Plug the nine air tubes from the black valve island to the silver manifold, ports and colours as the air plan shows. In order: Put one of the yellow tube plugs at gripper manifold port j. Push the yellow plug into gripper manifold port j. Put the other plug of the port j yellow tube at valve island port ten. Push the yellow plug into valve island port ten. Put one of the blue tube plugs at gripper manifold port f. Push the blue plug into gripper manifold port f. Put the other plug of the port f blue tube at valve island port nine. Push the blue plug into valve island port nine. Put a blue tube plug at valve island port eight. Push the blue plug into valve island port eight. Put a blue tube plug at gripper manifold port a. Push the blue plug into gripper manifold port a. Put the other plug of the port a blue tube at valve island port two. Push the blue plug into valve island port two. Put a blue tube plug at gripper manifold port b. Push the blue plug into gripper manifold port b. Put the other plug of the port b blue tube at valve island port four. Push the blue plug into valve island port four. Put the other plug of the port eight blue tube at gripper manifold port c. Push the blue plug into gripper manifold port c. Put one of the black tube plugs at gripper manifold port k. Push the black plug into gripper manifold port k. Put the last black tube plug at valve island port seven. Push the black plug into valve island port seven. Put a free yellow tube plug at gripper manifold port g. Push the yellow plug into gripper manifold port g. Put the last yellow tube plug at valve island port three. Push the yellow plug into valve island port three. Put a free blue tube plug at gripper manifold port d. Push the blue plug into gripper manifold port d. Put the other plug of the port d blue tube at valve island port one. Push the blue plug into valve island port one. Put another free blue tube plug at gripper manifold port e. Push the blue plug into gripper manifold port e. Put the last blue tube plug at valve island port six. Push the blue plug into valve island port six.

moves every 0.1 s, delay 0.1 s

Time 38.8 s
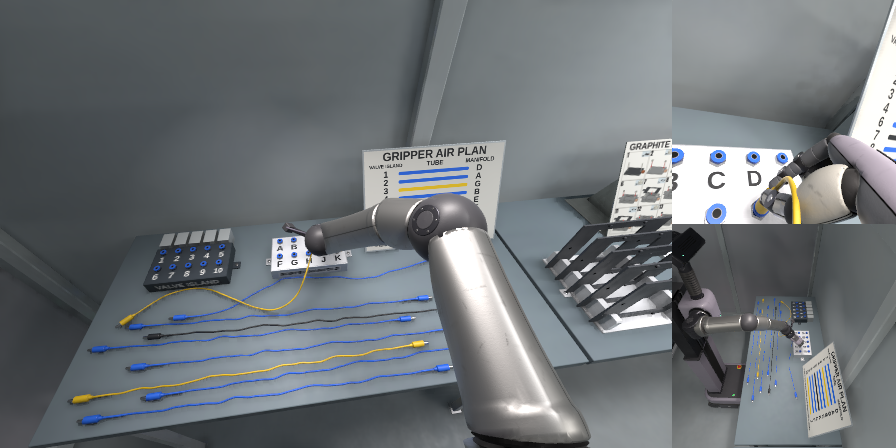C546 R489649377471594520555499583000t515533604i514547604m506538553r492535548e533563310

R500505500t499508498i500493498m500500501r500501500
hold
Rt499510497i501491497
Rt500512496i502490496
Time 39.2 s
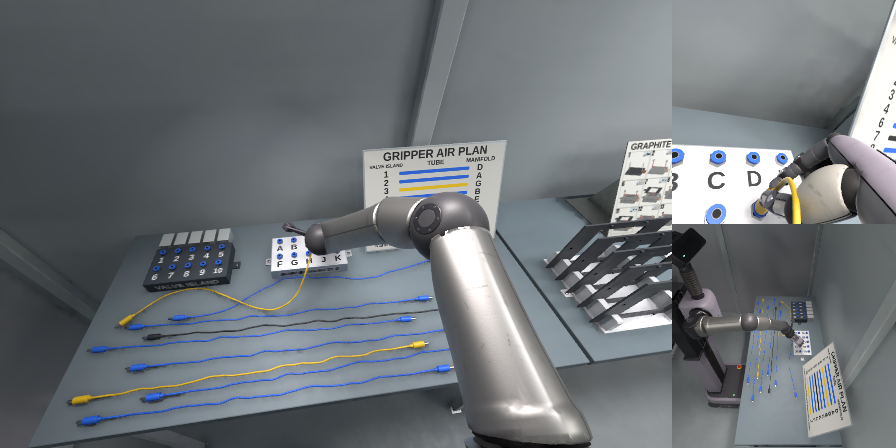C546 R489649376471594520555500583000t514533604i514547605m506538554r492536548e533562309

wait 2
R500503500t499510496i501492497
R500499500t499502499i500498499m500499502r500499503
R502490499t498495500i499505500m500499503r500498506
R504479497t499492501i499507501m500499507r500498507
R506463496500495502500t499492500i499507501
